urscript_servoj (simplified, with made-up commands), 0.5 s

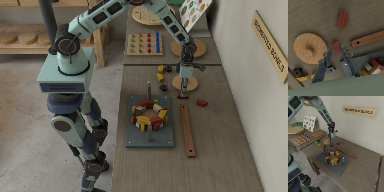R joints -7 51 -3 92 4 36 6, 568 48 54, 1 0 -100, -5 -100 0, 38. Torso joints 440. Base. Camera 367 -1033 1042, -1 72 -69, 100 0 0
servoj([-0.1225, 0.8919, -0.0470, 1.6112, 0.0613, 0.6328, 0.0971])
rq_move(185)
set_torso([0.440])
set_base([0.000, 0.000, 0.0000])

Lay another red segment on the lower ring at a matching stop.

servoj([-0.1189, 0.9376, -0.0424, 1.5998, 0.0602, 0.5970, 0.0888])
set_base([0.000, 0.000, -0.0001])
